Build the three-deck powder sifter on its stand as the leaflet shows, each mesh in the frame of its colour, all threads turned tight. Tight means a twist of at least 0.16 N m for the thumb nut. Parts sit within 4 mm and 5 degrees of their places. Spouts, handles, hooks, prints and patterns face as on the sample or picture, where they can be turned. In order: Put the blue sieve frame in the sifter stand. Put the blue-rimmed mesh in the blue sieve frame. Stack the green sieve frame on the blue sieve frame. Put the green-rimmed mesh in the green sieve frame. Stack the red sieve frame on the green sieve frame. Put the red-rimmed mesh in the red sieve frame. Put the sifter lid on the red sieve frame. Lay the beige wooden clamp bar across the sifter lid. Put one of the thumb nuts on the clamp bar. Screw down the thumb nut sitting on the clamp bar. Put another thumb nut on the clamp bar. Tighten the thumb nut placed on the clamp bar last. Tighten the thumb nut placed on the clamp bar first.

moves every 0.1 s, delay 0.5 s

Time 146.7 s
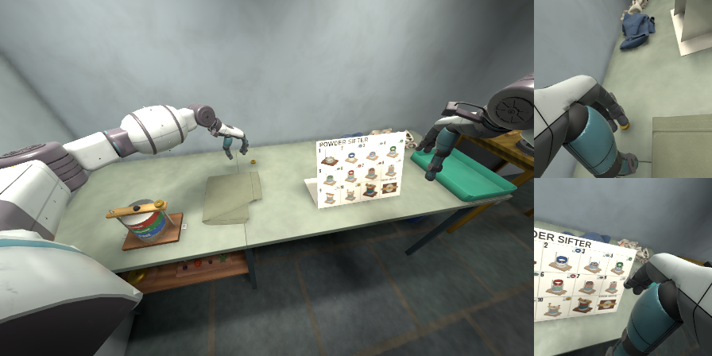C545 R618580351500600500541500591119t521486652i530630654m506630655e654568230 L463632427500600498422499437048t522476653i530408655m506408655e372570325 E525545

L501526503
L499512501
L500505499
hold
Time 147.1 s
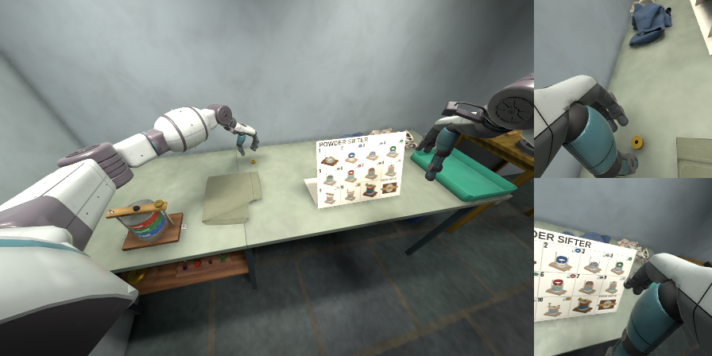C545 R618580351500600500541500591119t521486652i530630654m506630655e654568230 L474640443500600498425499434048t522476653i530408655m506408655e390578336 E525545

hold
hold
L503504503
L507509506
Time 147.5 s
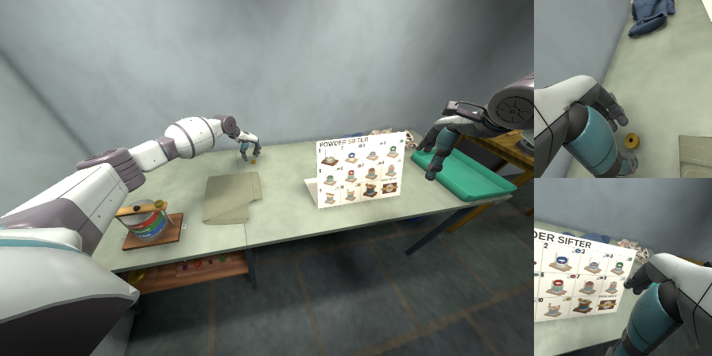C545 R618580351500600500541500591119t521486652i530630654m506630655e654568230 L476652446500600499426499433048t522476653i530408655m506408655e395582337 E525545

L508518506
L505524504
L501522501
L500514500
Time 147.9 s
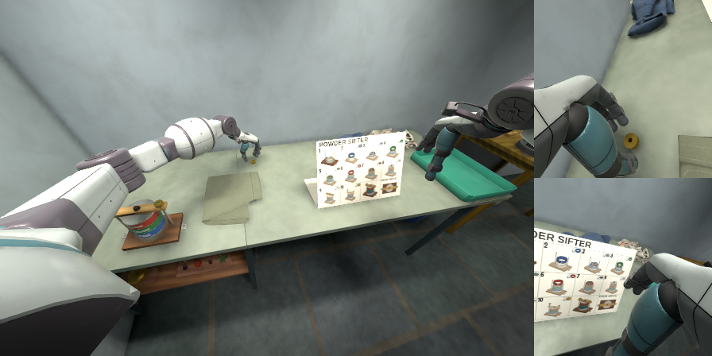C545 R618580351500600500541500591119t521486652i530630654m506630655e654568230 L476652446500600499426499433048t522476653i530408655m506408655e395582337 E525545

L499506500
hold
hold
hold
